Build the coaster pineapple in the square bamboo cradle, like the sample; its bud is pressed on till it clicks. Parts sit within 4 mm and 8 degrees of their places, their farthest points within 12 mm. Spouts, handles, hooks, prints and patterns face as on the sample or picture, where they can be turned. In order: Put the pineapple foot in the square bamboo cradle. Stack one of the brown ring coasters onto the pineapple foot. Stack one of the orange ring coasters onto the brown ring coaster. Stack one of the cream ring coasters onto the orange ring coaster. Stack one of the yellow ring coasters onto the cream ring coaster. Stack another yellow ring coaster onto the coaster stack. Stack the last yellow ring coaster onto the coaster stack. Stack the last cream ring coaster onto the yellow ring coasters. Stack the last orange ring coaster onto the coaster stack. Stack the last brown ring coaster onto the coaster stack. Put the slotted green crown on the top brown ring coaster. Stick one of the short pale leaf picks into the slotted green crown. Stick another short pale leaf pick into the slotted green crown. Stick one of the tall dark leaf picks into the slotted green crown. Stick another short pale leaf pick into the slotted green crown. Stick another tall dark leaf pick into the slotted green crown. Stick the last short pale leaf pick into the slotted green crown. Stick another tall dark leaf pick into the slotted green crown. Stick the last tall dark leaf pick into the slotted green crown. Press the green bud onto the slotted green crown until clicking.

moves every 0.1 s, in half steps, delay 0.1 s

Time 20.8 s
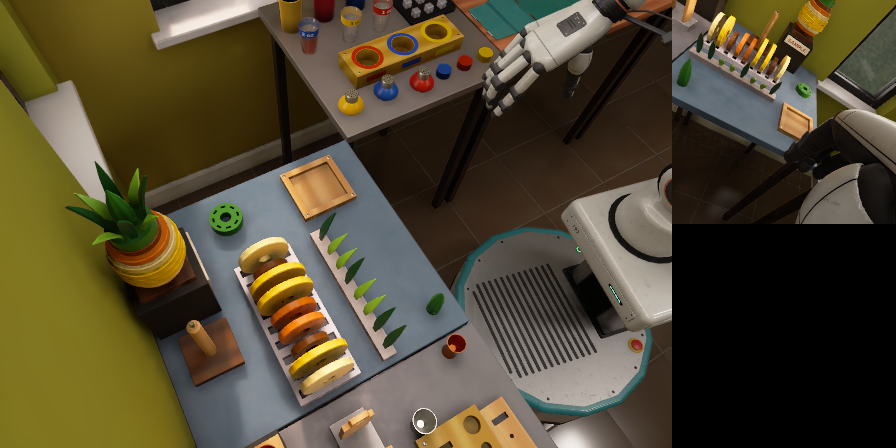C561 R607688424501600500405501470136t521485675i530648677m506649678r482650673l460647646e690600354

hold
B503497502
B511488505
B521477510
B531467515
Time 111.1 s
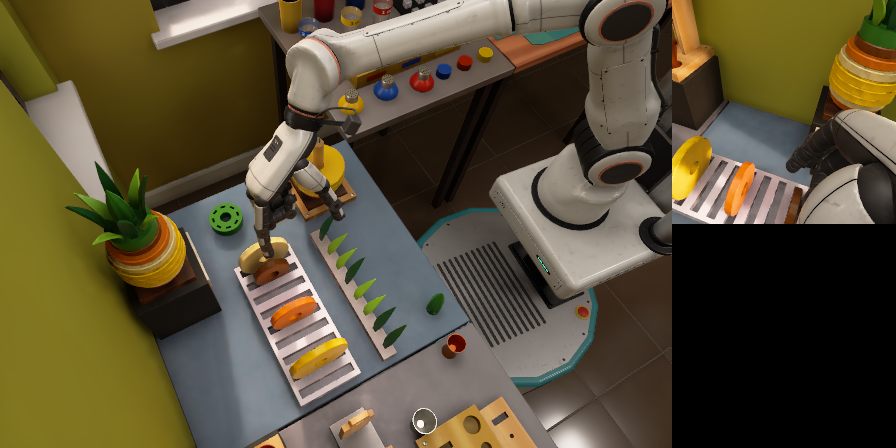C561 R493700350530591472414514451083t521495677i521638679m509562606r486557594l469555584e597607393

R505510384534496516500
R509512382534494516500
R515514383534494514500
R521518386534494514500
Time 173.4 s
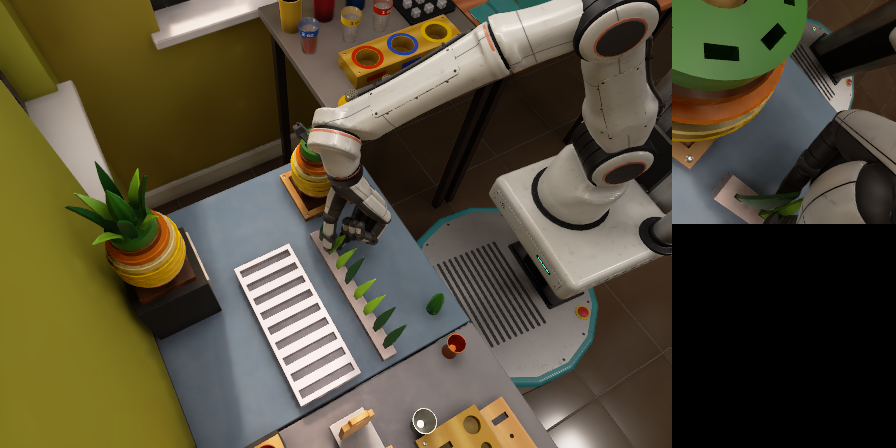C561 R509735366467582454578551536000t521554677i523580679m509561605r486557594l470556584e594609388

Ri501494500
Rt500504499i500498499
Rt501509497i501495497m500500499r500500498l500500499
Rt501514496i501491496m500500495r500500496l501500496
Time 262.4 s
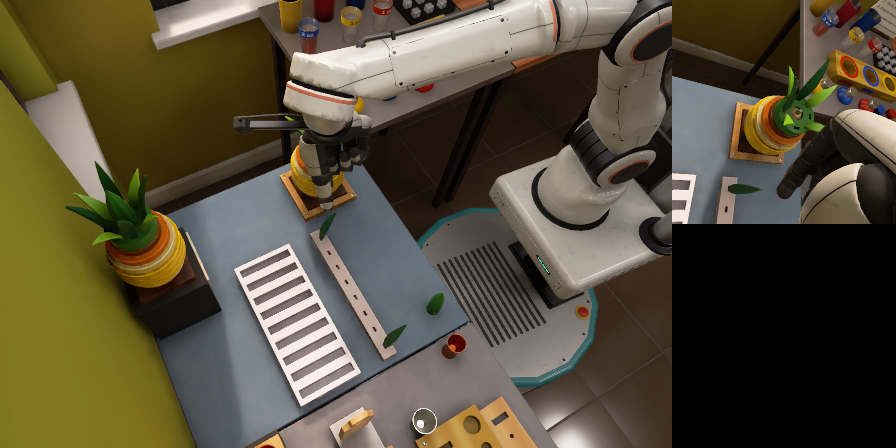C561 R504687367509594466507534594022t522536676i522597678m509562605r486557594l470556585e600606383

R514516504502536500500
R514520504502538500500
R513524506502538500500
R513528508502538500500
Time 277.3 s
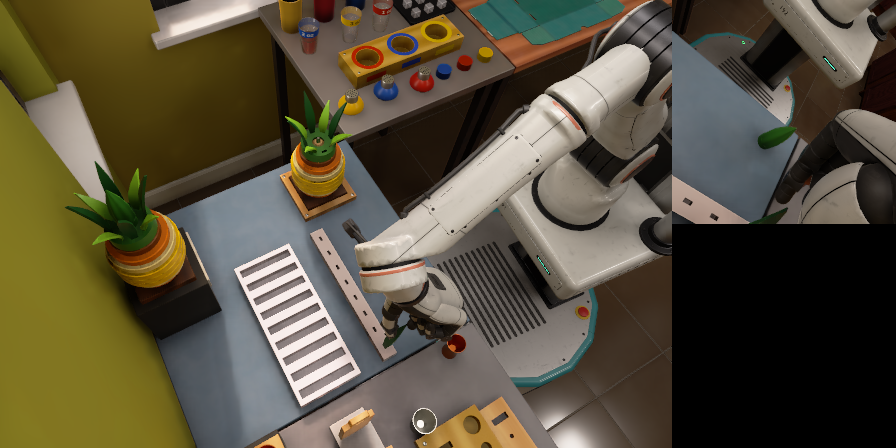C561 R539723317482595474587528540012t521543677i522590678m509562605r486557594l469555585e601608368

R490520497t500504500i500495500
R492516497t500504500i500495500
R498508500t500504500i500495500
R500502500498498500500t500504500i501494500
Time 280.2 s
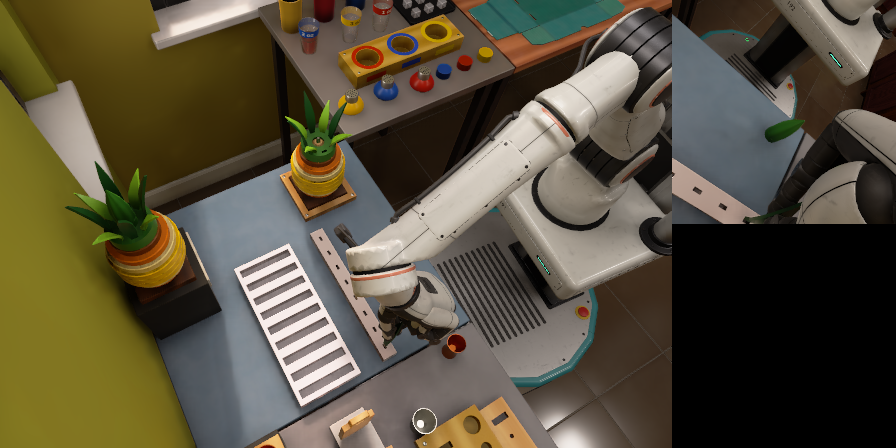C561 R536723316482595473587528541000t521552677i524571678m509564589r486560580l469560572e600610367

R487488523502470500500
R487486527502464500500
R486486528502462500500
R484486528502462502500
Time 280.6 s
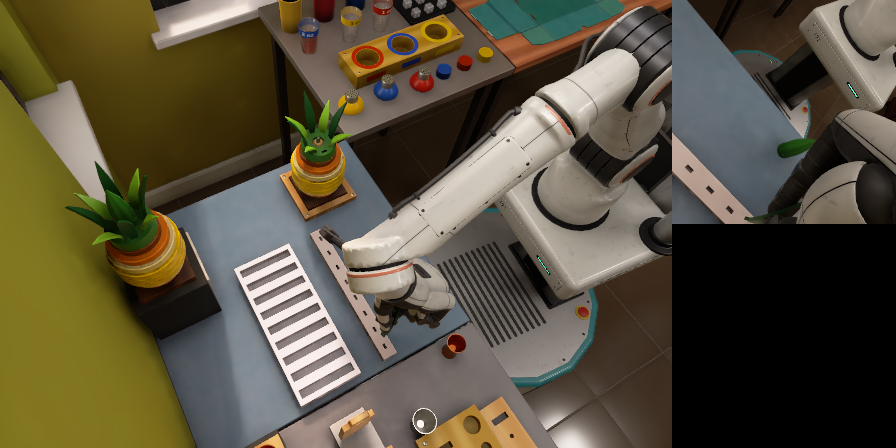C561 R534720321489595470575528560000t521552677i524571678m509564589r486560580l469560572e599610368

R482484528502462502500
R485484526504464502500
R485486526504464502500t503516495i501495497r499501499
R487486527502462502500
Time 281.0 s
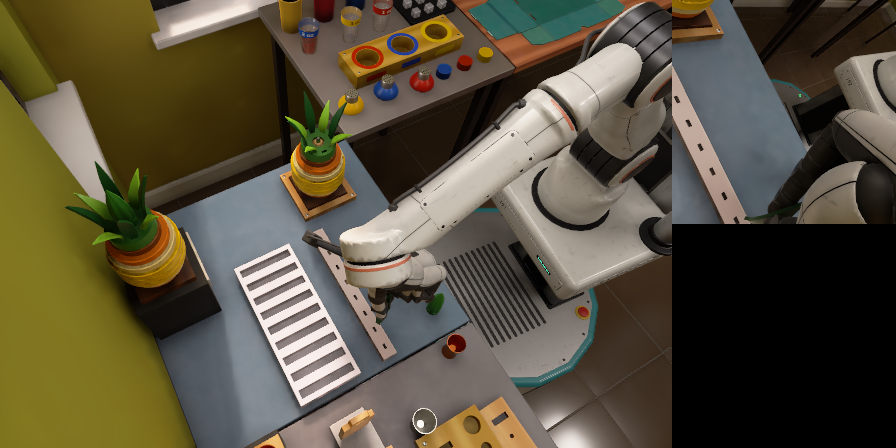C561 R531717327497595469555527579000t521552677i524571678m509564589r486560580l469560572e600609369

R486484528502462502500
R484484528502462502500
R485484526502462502500
R487486525502462502500
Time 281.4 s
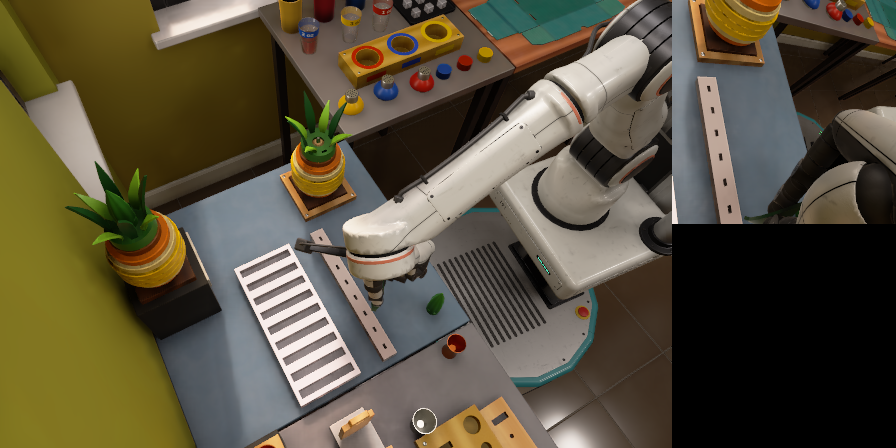C561 R528714332505595470530527592000t522552677i524571678m509564589r485561579l469560572e602608371

R487484527502462502500
R484484528501462504500
R485484526501462504500
R487484527502462502500
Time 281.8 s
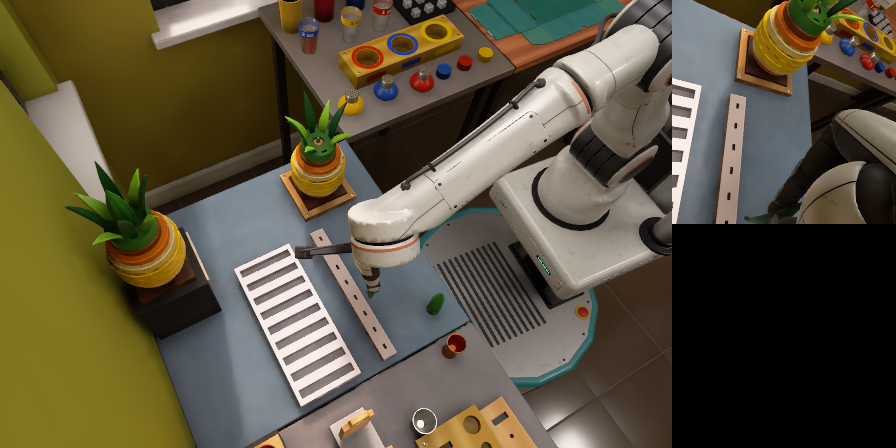C561 R525711338513595473502527596000t522552677i524571678m509564589r485561579l469560572e605606373

R487486527502464502500
R487484527501464504500
R487484525499462504500
R487484525499462504500
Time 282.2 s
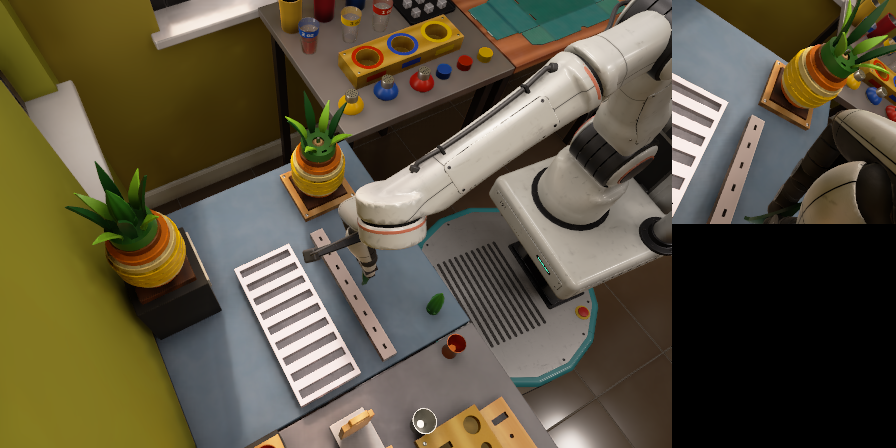C561 R522708344519596478474526593000t522552677i524571678m509564589r485561579l469560572e608604376

R487484527499462504500
R487484527500462502500
R489484525500464502500
R489484525499464504500
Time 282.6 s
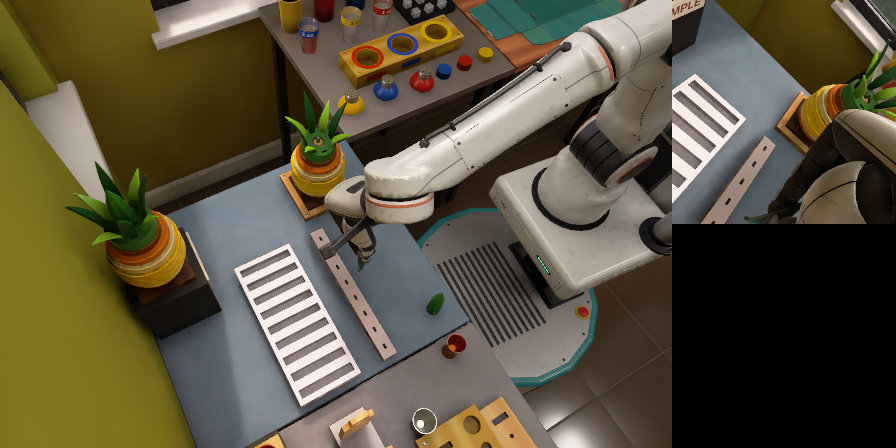C561 R518705350524596485445526579000t522552677i524571678m509564589r485561579l469560572e614601381

R489482525499462504500
R489482527499462504500
R489482525499464504500
R491482525498462502500
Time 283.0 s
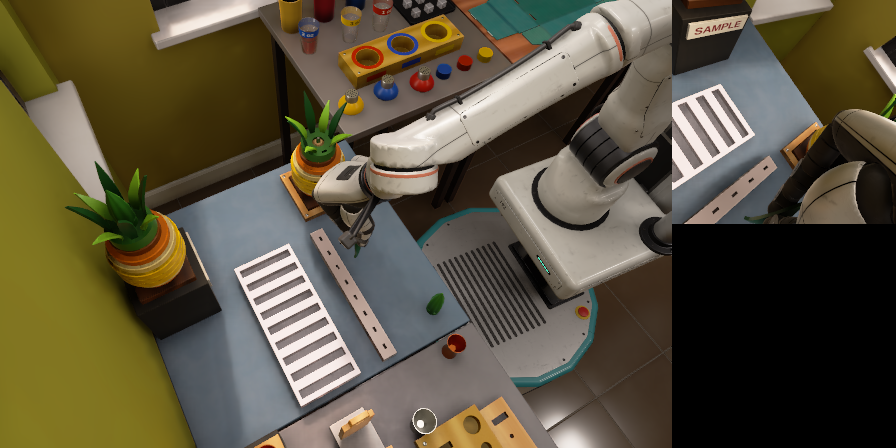C561 R516702355526596492424526560000t522552677i524571678m509564589r485561579l469560572e618599385

R491482525498462502500t504517495i501496498
R489480525498462504500
R491480525498464504500
R493480525498464502500
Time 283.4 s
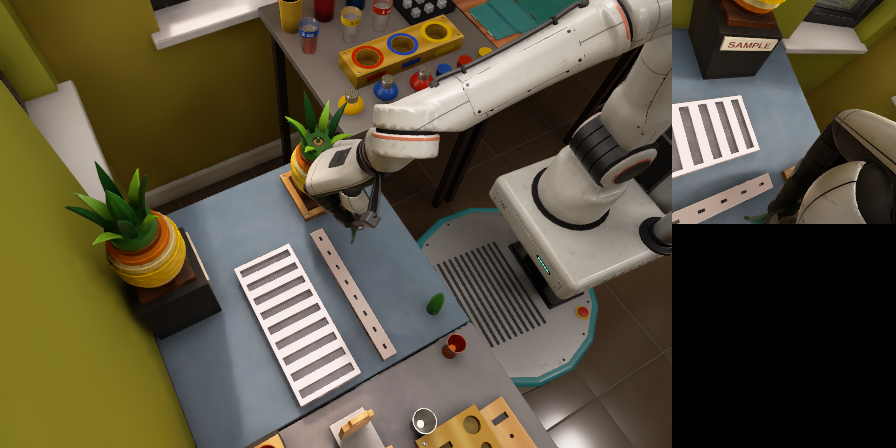C561 R514699360527596498411526538000t522552677i524571678m509564589r485561579l469560572e621598387

R493482525498462502500
R491480525498462502500
R491480523498462502500
R491480525498462502500
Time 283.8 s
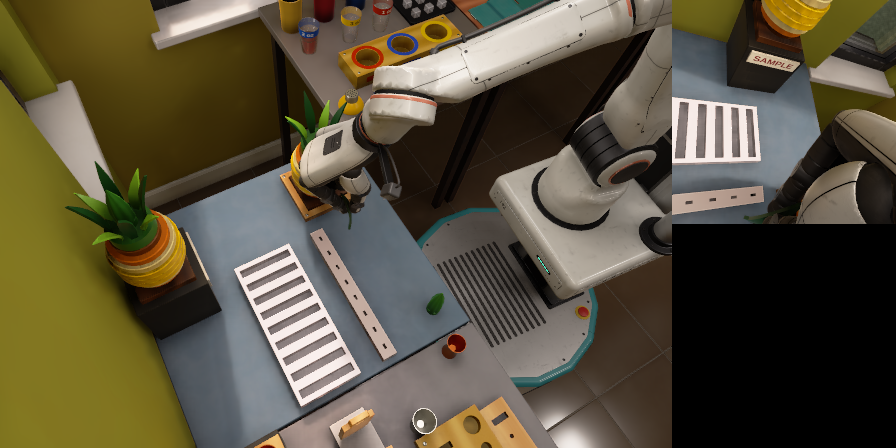C561 R511694367526596505404526507000t522552677i524571678m509564589r485561579l469560572e624598390

R493480525498462502500
R493480525498462502500
R493480523498462500500
R493482525498462500500
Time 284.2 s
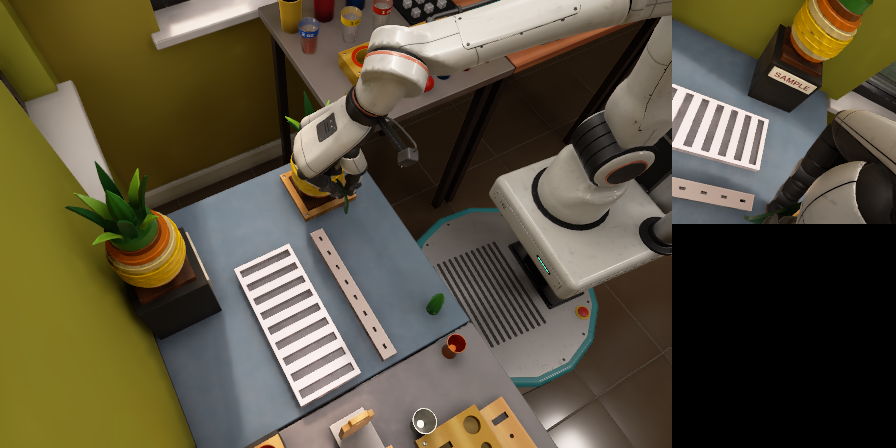C561 R510691371524597510405525482000t522552677i524571678m509564589r485561579l469560572e625598391

R493482525496462499500
R495480526496462499500
R495480526498462500500
R493480523498464500500
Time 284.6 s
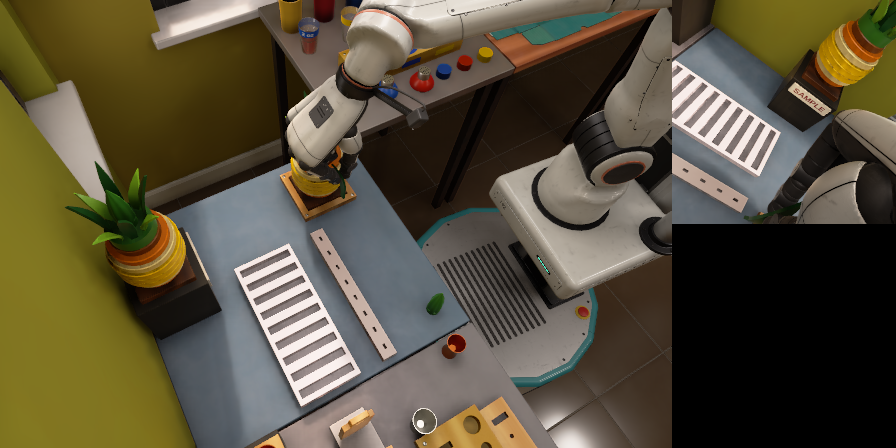C561 R507686377520597515416525451000t522552677i524571678m509564589r485561579l469560572e621598393

R493482525498462498500
R493482525498462498500
R493482525498462498500
R493480525498462498500
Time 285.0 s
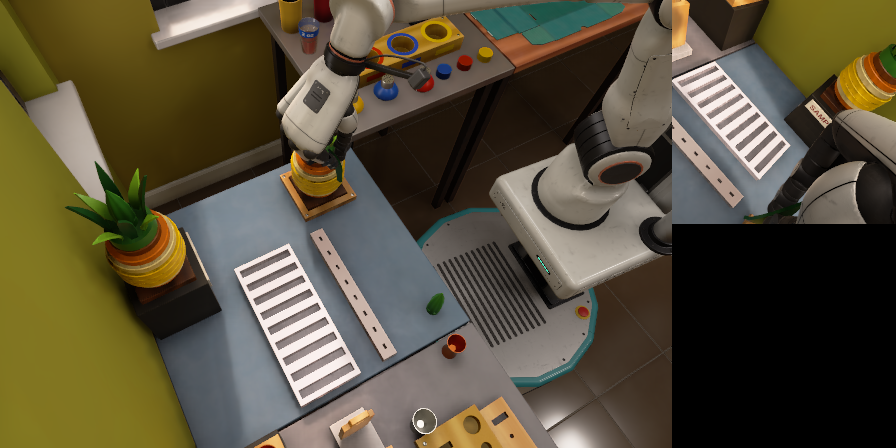C561 R506683382516597519431525432000t522552677i524571678m509564589r485561579l469560572e617599394

R493480525498462498500
R495480526498462498500
R495484524498462498500
R493486523498462498500
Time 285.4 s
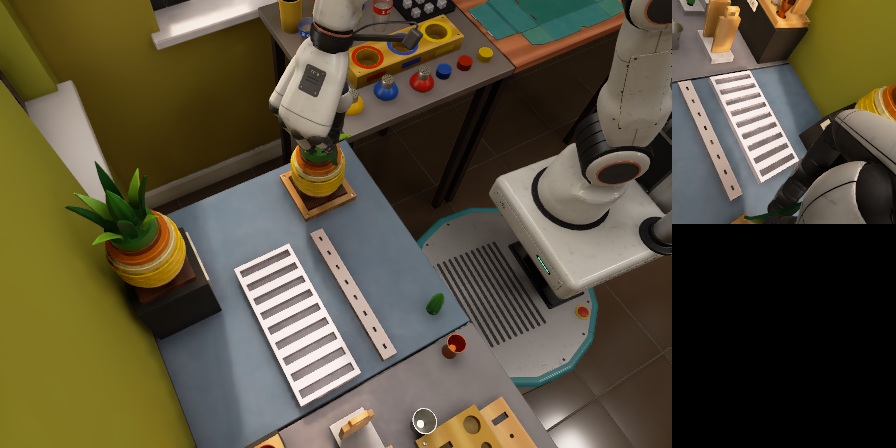C561 R504679388511597522454524415000t522552677i524571678m509564589r485561579l469560572e610601396

R493488523501462496500
R495490524501462496500
R497494522501462496500
R497498520501462496500
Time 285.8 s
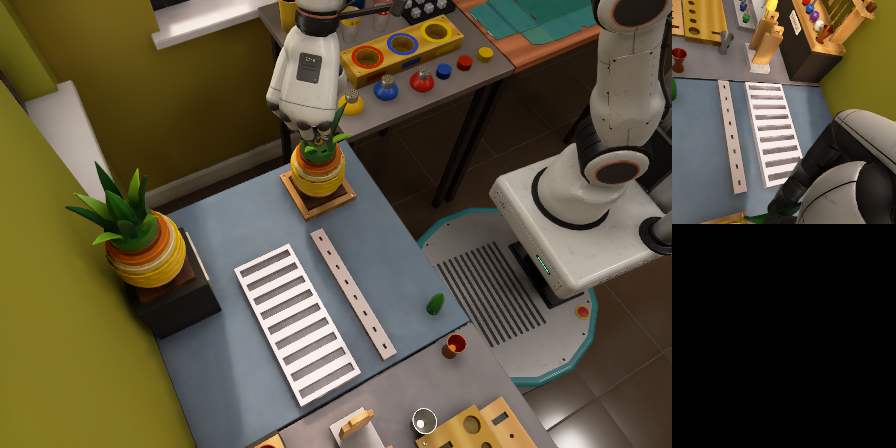C561 R502676392506597523481524405000t522552677i524571678m509564589r485561579l469560572e602605398

R496504518501462496500
R498508516501462496500
R498512514501462496500
R498516512501464496500
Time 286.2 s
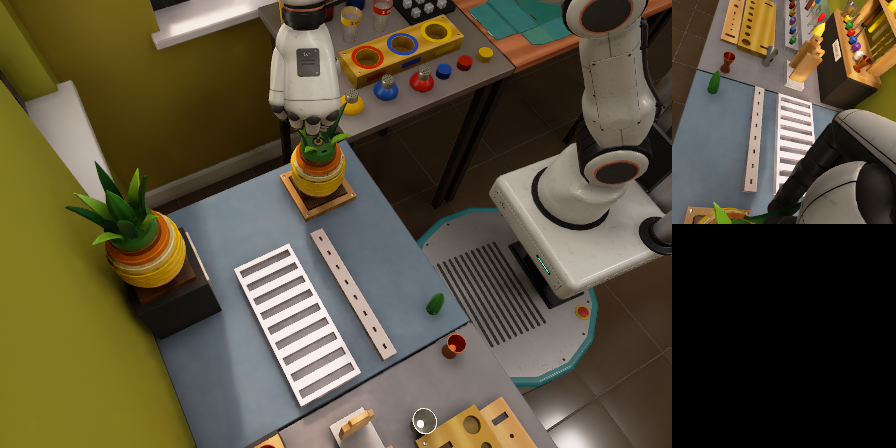C561 R500676397501597523510523403000t522552677i524572678m509564589r485561579l469560572e594609399

R501520510502466498500
R501520510502468498500
R501514506500476498500
R502510502500486498500
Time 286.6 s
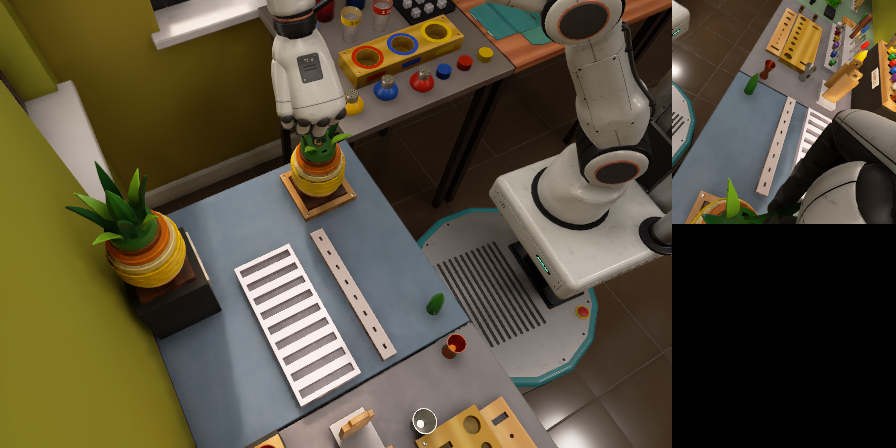C561 R500680399495597523535523409000t522552677i524572678m509564589r485561579l469560572e588612399

R504502501502494498500
R504498501
hold
hold
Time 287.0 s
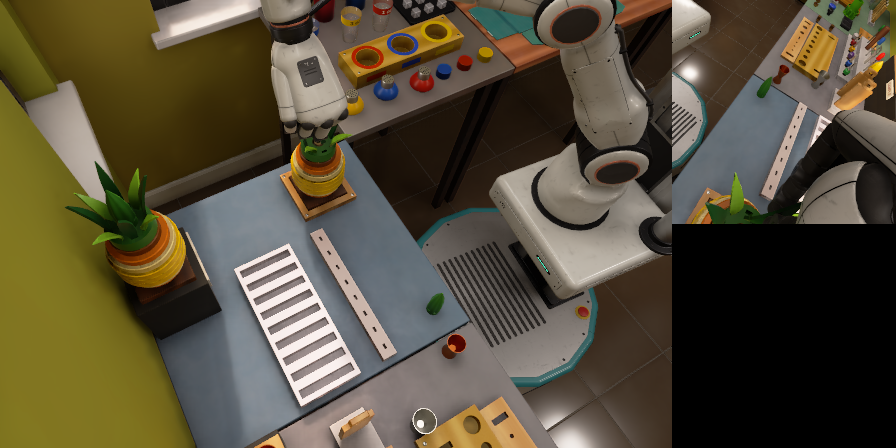C561 R499682399495597523542523412000t522552677i524571678m509564589r485561579l469560572e587613399

hold
hold
R504500499
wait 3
R505500491506500503500
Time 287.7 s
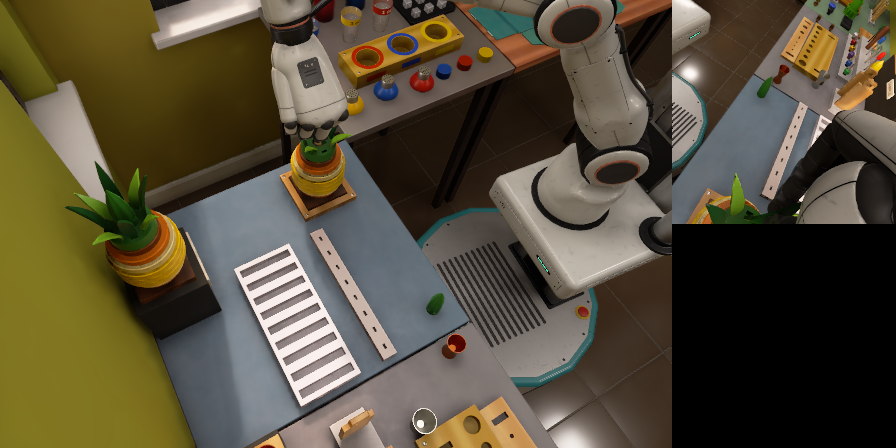C561 R500682399495597523541523412000t522552677i524571678m509564589r485561579l469560572e587613399

R508504481513500506500
R511506477515500508500
R510504481511500505500
R505502491
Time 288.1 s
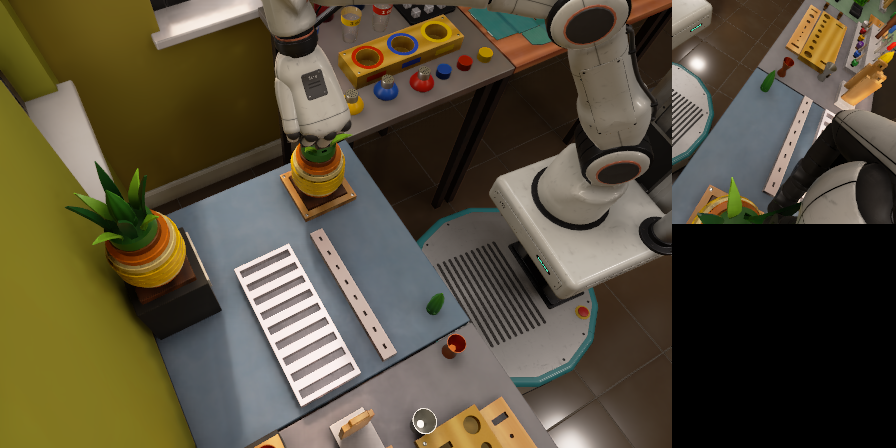C561 R501683396492595530541531414000t522552677i524572678m509564589r485561579l469560572e590611396

R502504496
R502506500
R502504500
R500504500
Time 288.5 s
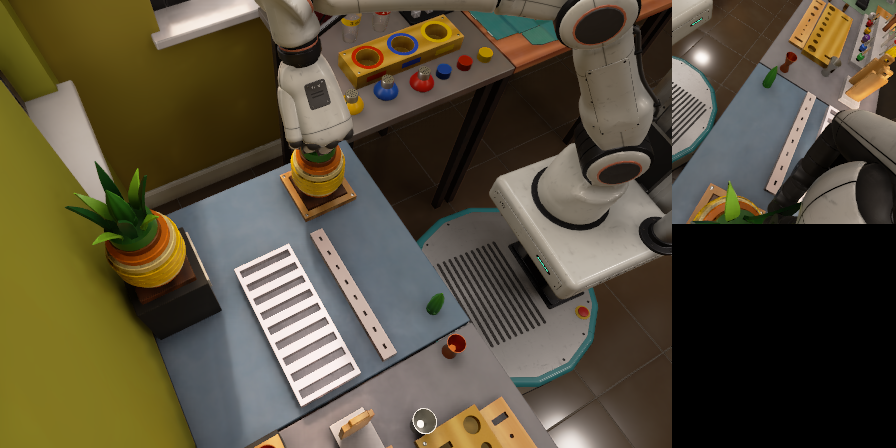C561 R501684395491594533540533415000t522552677i524571678m509564589r485561579l469560572e591610395

R502504500500500502500
R504504501499500504500
R508502503497500506500
R506500503497500506500
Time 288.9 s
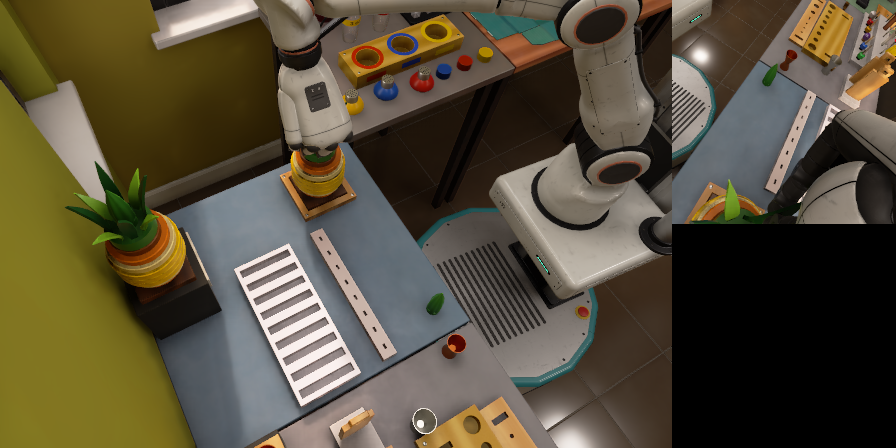C561 R501686395490594532540534415000t522552677i524571678m509564589r485561579l469560572e592610395

hold
hold
hold
R509500505495502509500
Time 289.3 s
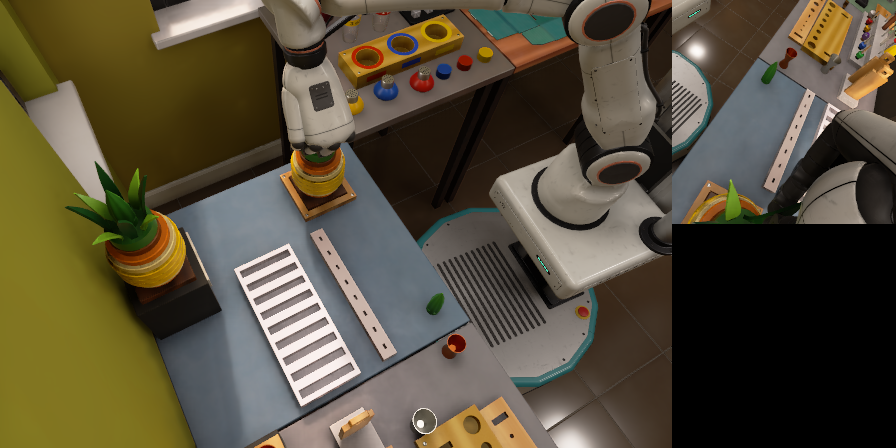C561 R501686395488594531539534414000t522552677i524571678m509564589r485561579l469560572e594608396

R515504508490504517500
R519504510489502521500
R517506510490500519500
R511508505492500513500
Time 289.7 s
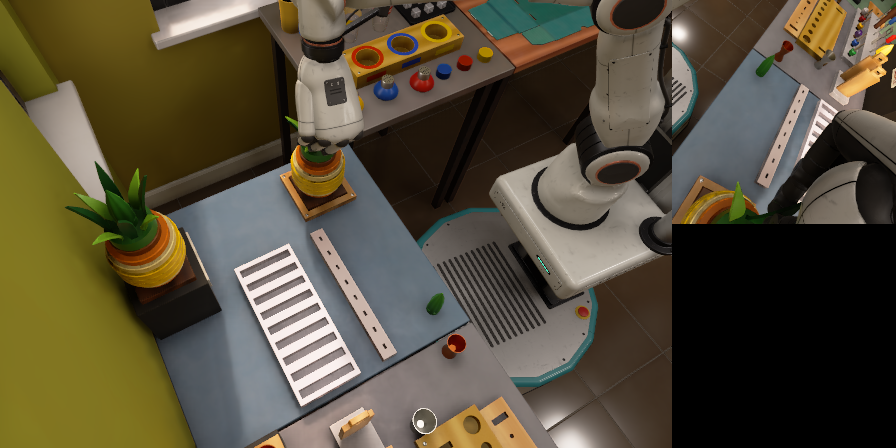C561 R503687396478594526534532412000t522552677i524572678m509564589r485561579l469560572e602604397

R506510503
hold
hold
hold
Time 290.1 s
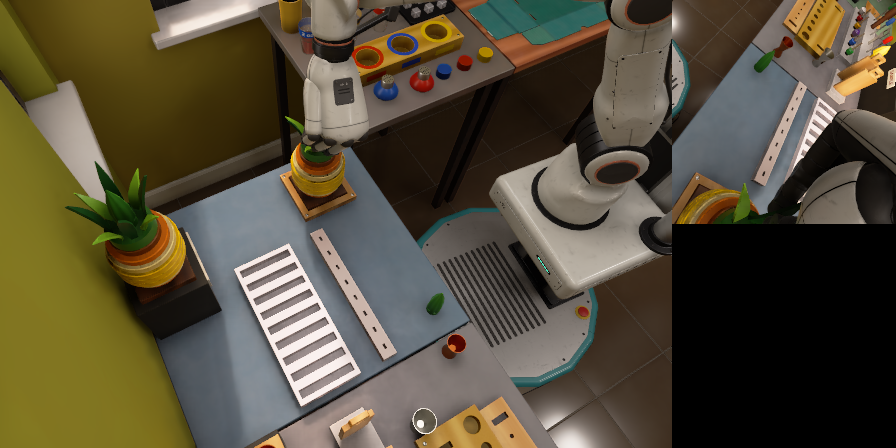C561 R504689397474594524533532411000t522552677i524572678m509564589r485561579l469560572e606603397

R500498502
R499496504
R499496504
hold
hold
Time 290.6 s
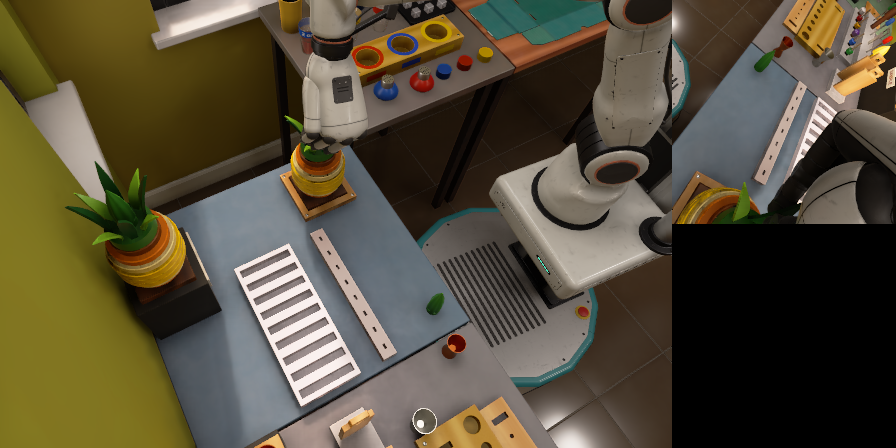C561 R503689397474594524533531411000t522552677i524572678m509564589r485561579l469560572e606603397

hold
R504498499
hold
hold
hold
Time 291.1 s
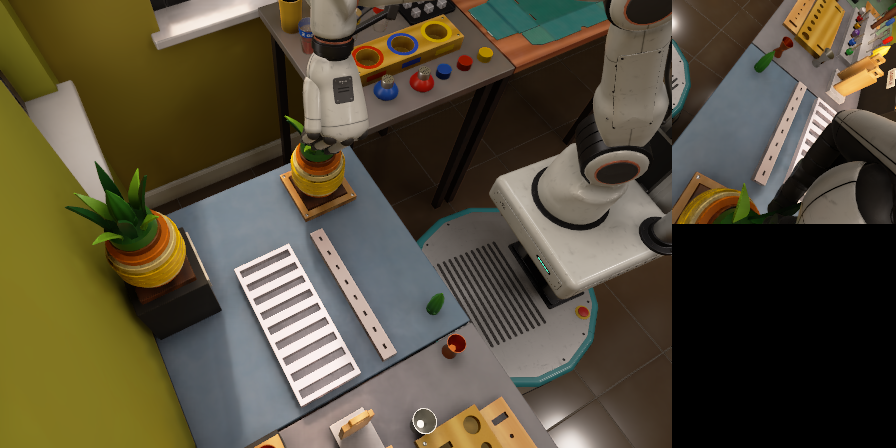C561 R504689397474594524533532411000t522552677i524572678m509564589r485561579l469560572e606603397

hold
R502498498
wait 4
R502500498
hold
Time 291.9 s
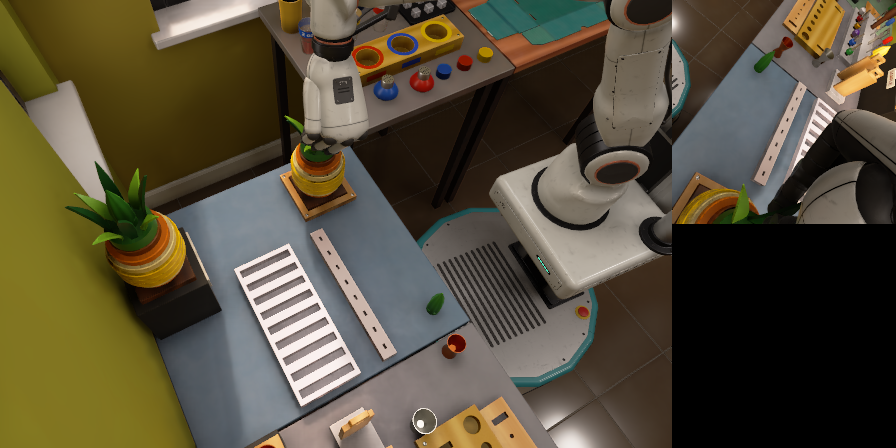C561 R504689397474594524533532411000t522552677i524572678m509564589r485561579l469560572e606603397

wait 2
R502496500t501508497i500498499
Rt499500500i500501500
Rt500499500
Rt501499500i500503501
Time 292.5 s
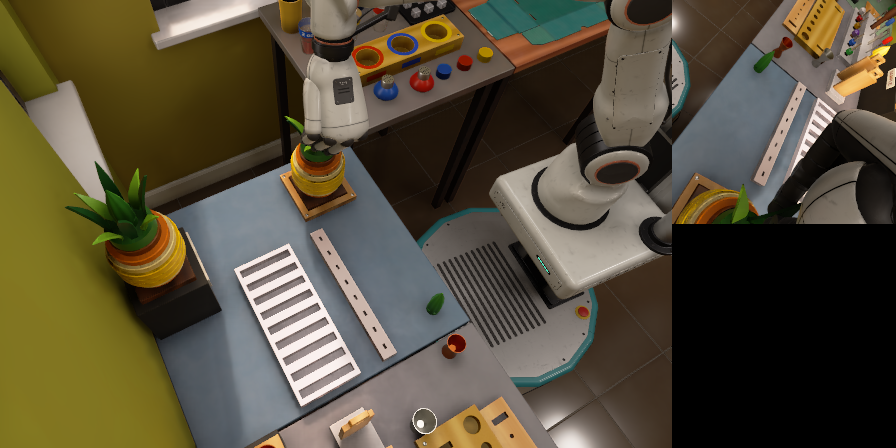C561 R504688397474594524533532411000t522550677i524571678m509564589r485561579l469560572e606603397

Rt501500499
R502496500t500499499i499506501
R504488497t500494499i497519502m500499506r500498505l501497503
R507478493t500487499i498517498m500499508l500498504
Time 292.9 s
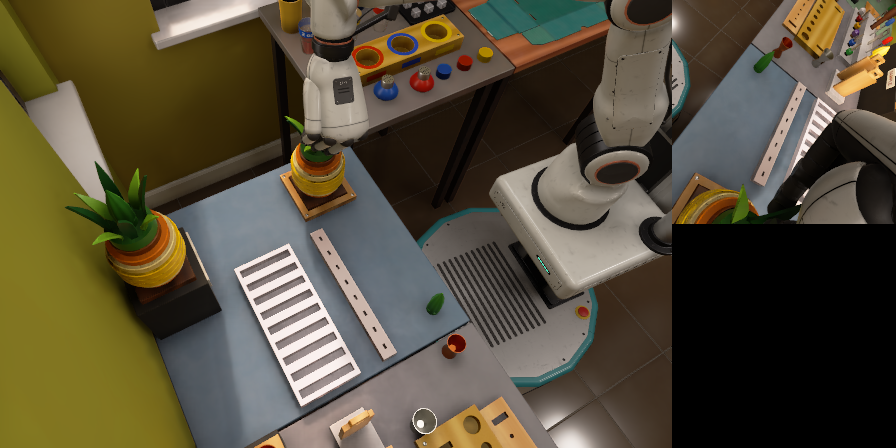C561 R504688397474594524533532411000t522547677i524572678m509564589r485561579l469560572e606603397

R509470489t500485500i498521499m500499508r500498510l501497508
R510466487m500497506l501499505
R510460485t500497501i499508501m500498506r500501505
R516456484r500500503l501500502
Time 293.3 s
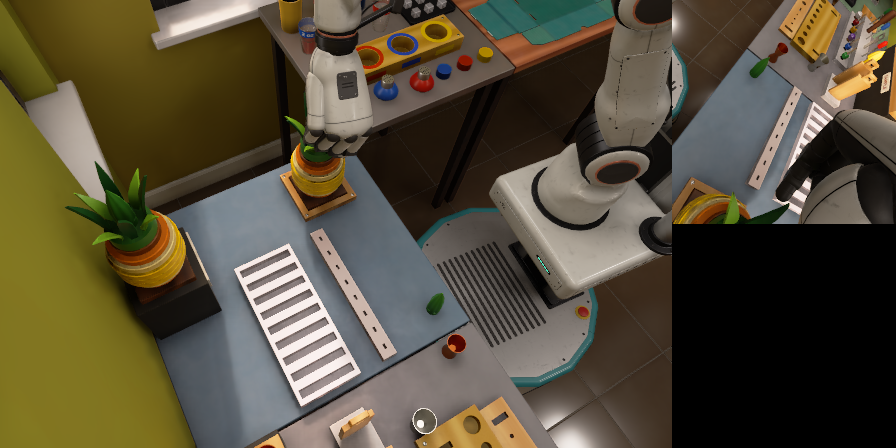C561 R505683395474594524533532411024t522533676i522596678m509561599r485558589l469556580e608602396

R537462491498502498500t500499500i500503500m499500503l500500502
R559476495495504495500t500500499m499501502r500499502l500500502
R571504479491508493500m500501502r500499502l501500502
R573532453489508491500t500501500m500501502
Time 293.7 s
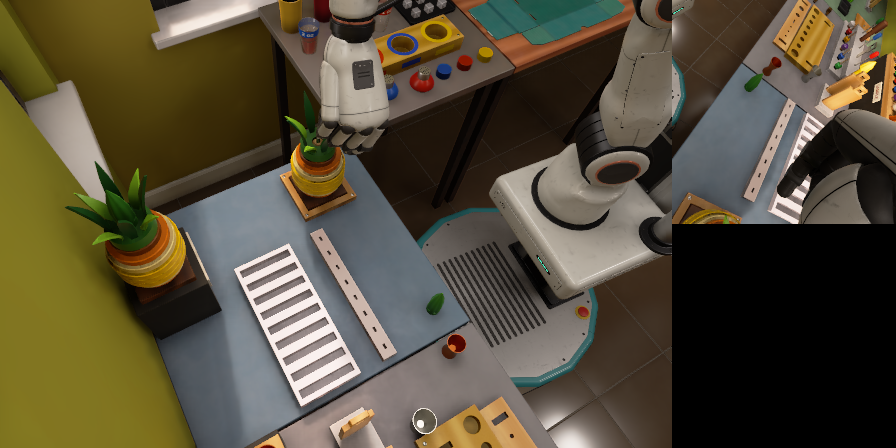C561 R512675392475594522532530410027t522532677i522600678m509560603r486558592l469556582e615600395

R567548434489508489500l501499502
R560552427489508491500m500501501
R556554427487506492500
R556554427487506492500
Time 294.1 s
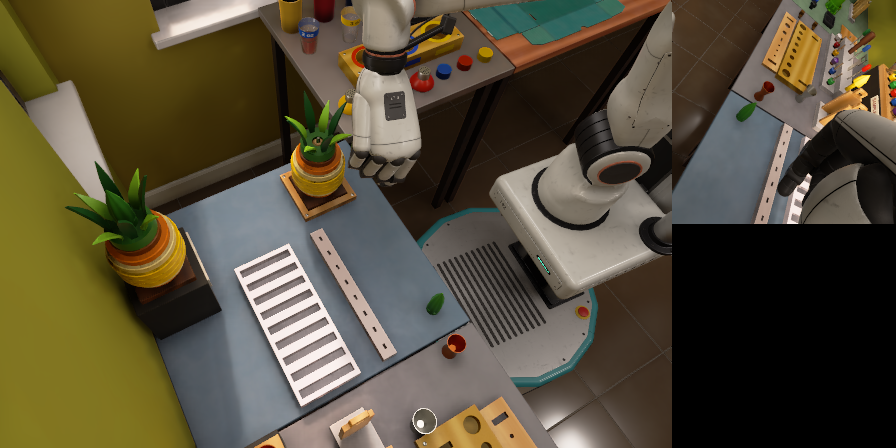C561 R527685379483597517528521406027t522533676i522601678m509561605r486557594l470555585e626598394

R556556426487508492500
R554556426487508492500
R556556426487506492500
R556556428487506492500
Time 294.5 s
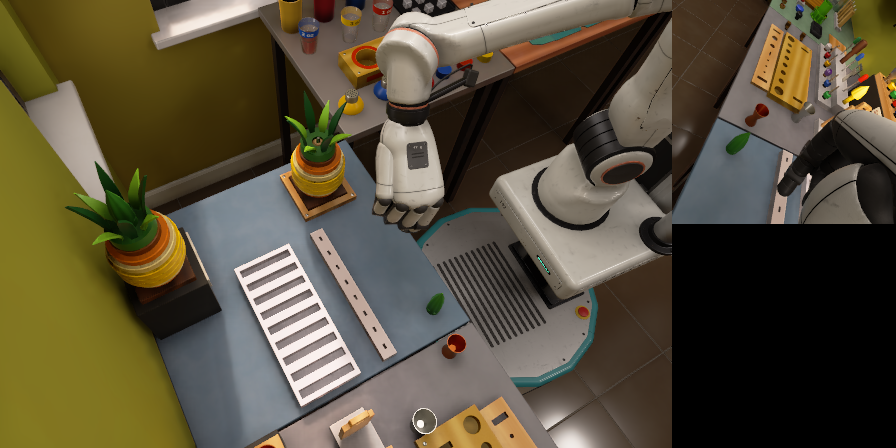C561 R539697362489599510523512403027t522533677i522601678m509562605r486557594l470555585e631597393

R556556428485506494500
R554556428485506494500
R551552432487506494500
R546548441489506495500
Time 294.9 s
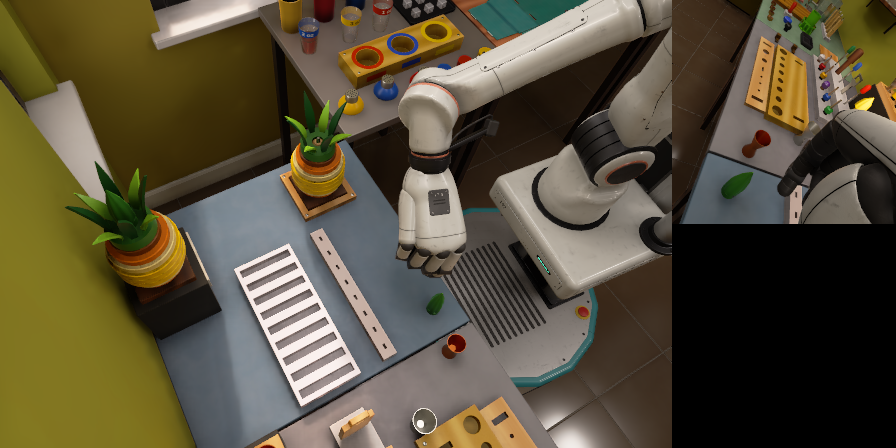C561 R551710346495600502519503402027t522533677i522601678m509562605r486557594l470555585e633597392

R532534458490504497500
R519520474492502499500
R509508489
R502502498
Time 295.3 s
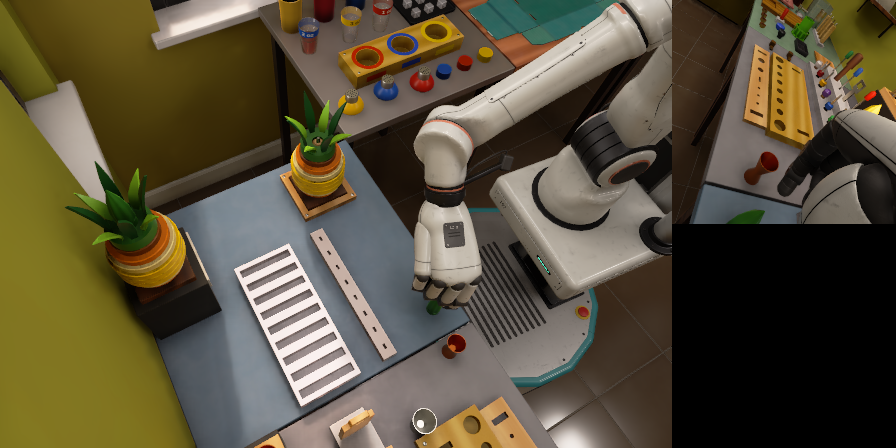C561 R559718335498600496516497401027t522533677i522601678m509562605r486557594l470555585e632597392

hold
hold
hold
hold
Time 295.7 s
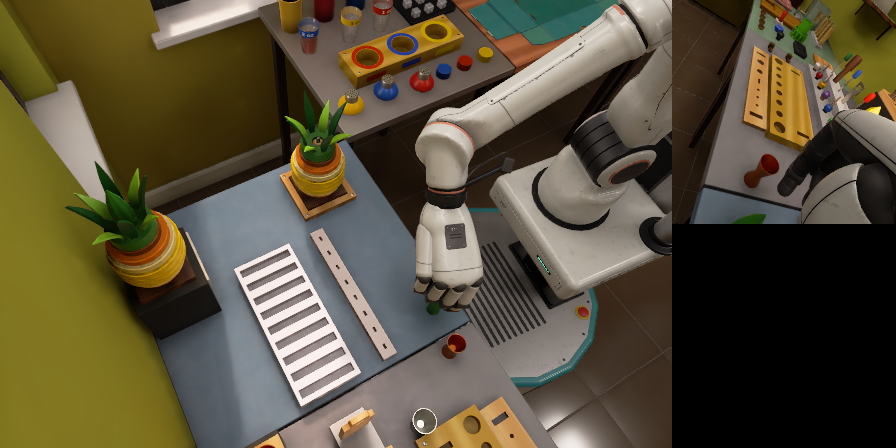C561 R559718335497600495516496401027t522533677i522601678m509562605r486557594l470555585e632597392

hold
R498500502
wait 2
R500498500
hold
R502500500
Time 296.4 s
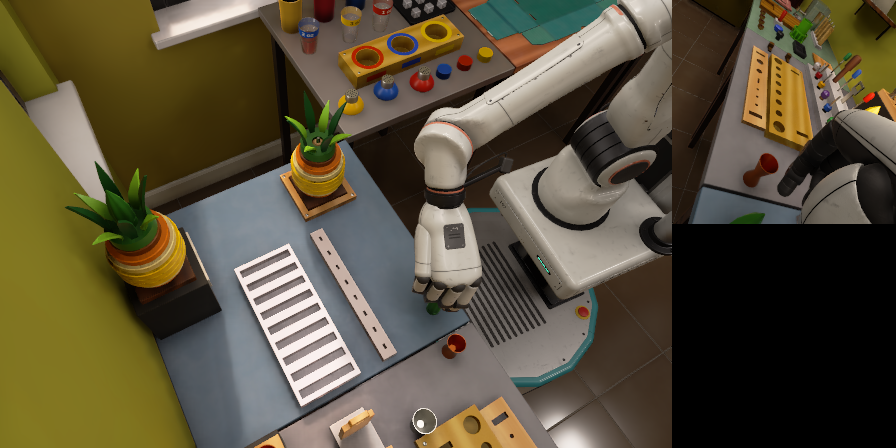C561 R559718335497600495516496401027t522533677i522601678m509562605r486557594l470555585e632597392

R504508501
R506518499
R508530497498500500500
R506538497t500502500i500496500
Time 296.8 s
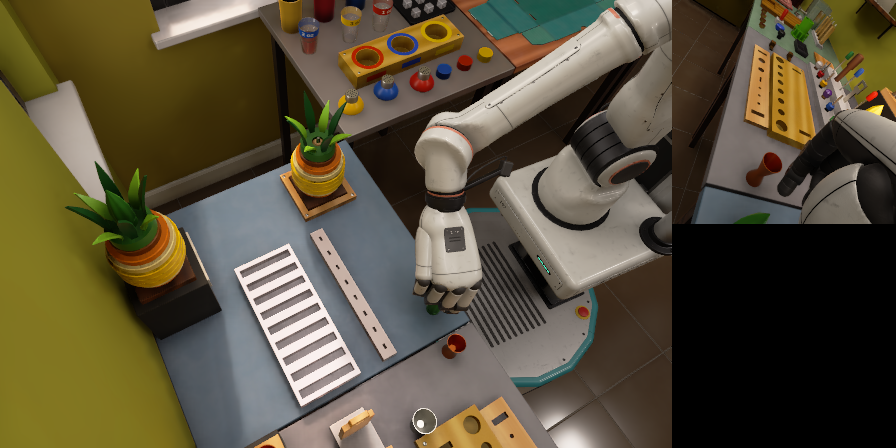C561 R560721335498600495516495401027t522533677i522601678m509562605r486557594l470555585e631597391

R504540499t500504500i500494500
R502536500t500504500i500494499
R502530502t499504500i499493499
R502522502t499504500
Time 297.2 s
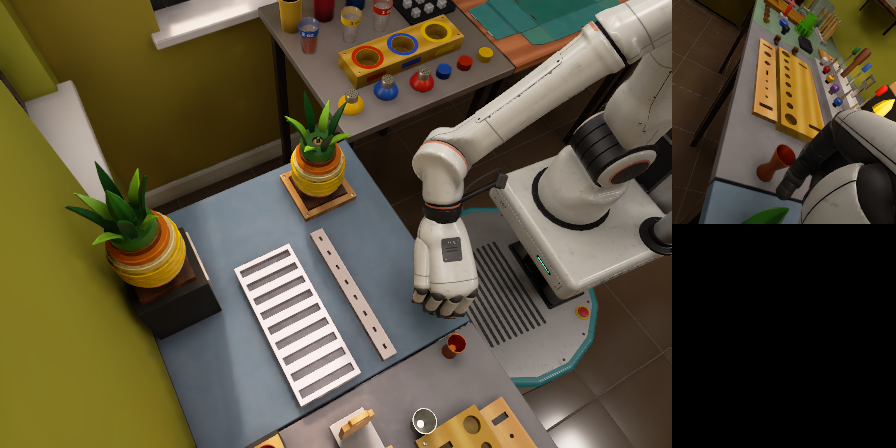C561 R560730334498600494516495401019t522538677i522594678m509562605r486557594l470555585e624598390

R502512502t500504500i500496500
Rt500504500i500496500
Rt500504500i500496500
Rt500504500i500496500
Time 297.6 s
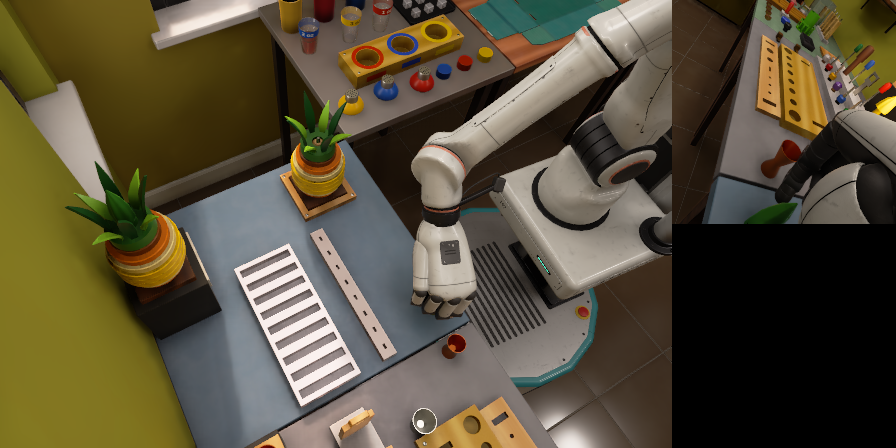C561 R560732334498600494516495401012t521542677i522589678m509562605r486557594l470555585e623598389

R500500500t500504500i501496500
Rt500504500i501496500
Rt500499500i500499500
Rt500504499i500496499m500500499r500500499l500500499
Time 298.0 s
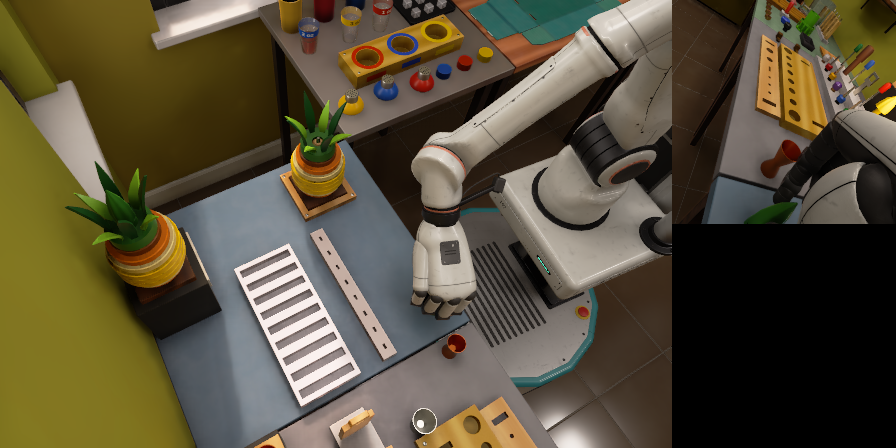C561 R560732334498600494516495401007t521546677i522586678m509562605r486557594l470555585e623598389

Rt501510497i501490497m500500495r500500496l501501497
Rt501515495i502486495l501501496
R500496502t501514496m500500495r500500496l501501496
R499486504t501515496i502487496m500500496r500500496l501501496
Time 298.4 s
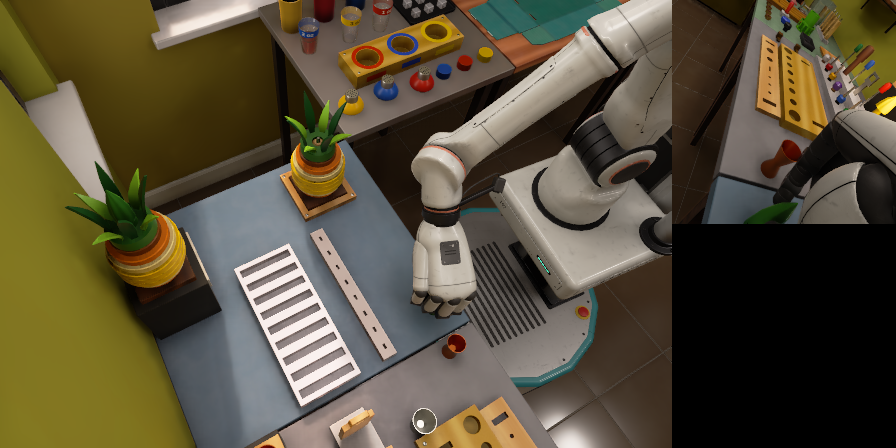C561 R560732334498600494516495401005t521547676i522584678m509562601r486557590l470556581e623598389

R499472508m500500496r500501496
R494454528500504500500m500500496r500501496l500501497
R486442549500508500500i502486496m500500496r500501496l500501497
R481432566500510500500m500500496r500501496l500501497
